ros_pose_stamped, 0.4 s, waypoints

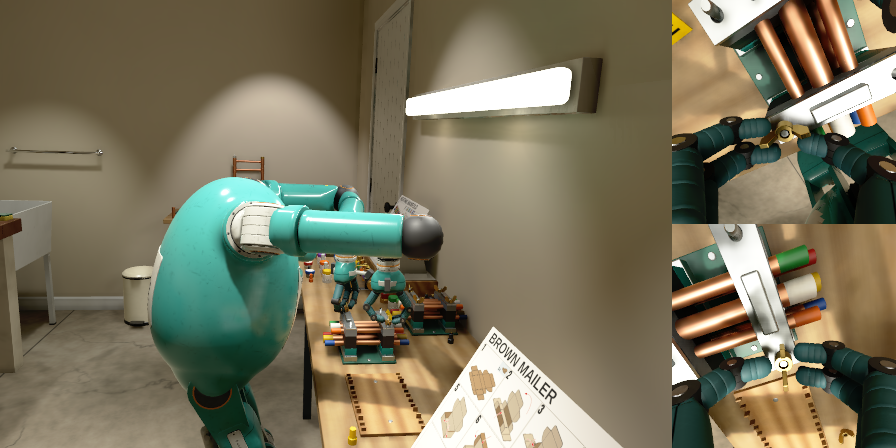R 374 -109 102, 5 -3 -100, 92 -40 6, 18, tips 0 -19 129, 12 16 130, -12 17 130. L 284 7 102, 2 2 -100, -64 -77 -3, 17, tips 0 20 131, 12 -19 132, -12 -10 129. Base. Camera -98 -1307 607, 25 95 -19, 97 -25 3
right_pose: {position: {x: 0.3740, y: -0.1094, z: 0.1024}, orientation: {x: 0.835, y: 0.549, z: 0.013, w: 0.028}}
right_gripper: {position: 0.0183}
right_thumb: {thumb_x: 0.0000, thumb_y: -0.0189, thumb_z: 0.1291}
right_index: {index_x: 0.0115, index_y: 0.0159, index_z: 0.1300}
right_middle: {middle_x: -0.0115, middle_y: 0.0172, middle_z: 0.1304}
left_pose: {position: {x: 0.2842, y: 0.0073, z: 0.1017}, orientation: {x: -0.940, y: 0.342, z: -0.004, w: 0.014}}
left_gripper: {position: 0.0169}
left_thumb: {thumb_x: 0.0000, thumb_y: 0.0199, thumb_z: 0.1305}
left_index: {index_x: 0.0115, index_y: -0.0187, index_z: 0.1317}
left_middle: {middle_x: -0.0115, middle_y: -0.0096, middle_z: 0.1295}
base: {forward: 0.0000, left: 0.0000, turn_left: 0.000}

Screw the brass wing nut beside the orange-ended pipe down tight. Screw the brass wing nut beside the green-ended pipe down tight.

right_pose: {position: {x: 0.3765, y: -0.1080, z: 0.1064}, orientation: {x: 0.836, y: 0.549, z: -0.012, w: -0.008}}
right_gripper: {position: 0.0721}
right_thumb: {thumb_x: 0.0000, thumb_y: -0.0459, thumb_z: 0.1446}
right_index: {index_x: 0.0115, index_y: 0.0439, index_z: 0.1456}
right_middle: {middle_x: -0.0115, middle_y: 0.0438, middle_z: 0.1460}
left_pose: {position: {x: 0.2838, y: 0.0136, z: 0.1037}, orientation: {x: -0.940, y: 0.342, z: 0.006, w: -0.008}}
left_gripper: {position: 0.0719}
left_thumb: {thumb_x: 0.0000, thumb_y: 0.0454, thumb_z: 0.1449}
left_index: {index_x: 0.0115, index_y: -0.0446, index_z: 0.1461}
left_middle: {middle_x: -0.0115, middle_y: -0.0416, middle_z: 0.1452}
base: {forward: 0.0004, left: 0.0001, turn_left: 0.000}
